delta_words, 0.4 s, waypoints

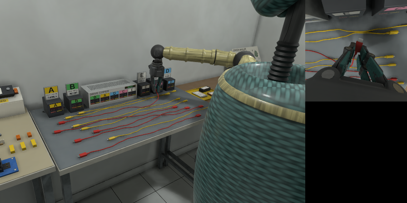R 50 514 1332, 1 100 0, 97 -1 25, 16. Base. Camera 598, 2 41 91, 100 -6 0

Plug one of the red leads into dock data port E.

R left 26 ccw 20 close 16 B500500500
